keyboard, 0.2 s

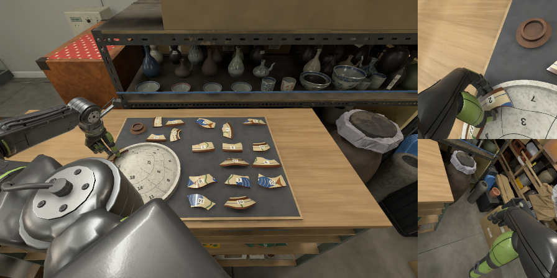R 470 229 -114, 0 100 0, 71 0 70, 96, tips 15 -12 123, 21 106 124, 4 106 125, -13 107 122, -28 104 102. L -363 536 444, 34 92 -22, 75 -40 -53, 33, tips 15 -23 125, 24 -71 126, 6 -72 125, -10 -43 56, -22 -42 51. Base. Head 46 46. Camera 592, 0 72 70, 100 0 0

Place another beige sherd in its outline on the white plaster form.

L> z11 thumb 0 5 0 index 0 -5 0 middle 0 -4 0 ring 0 1 1 little 0 0 1
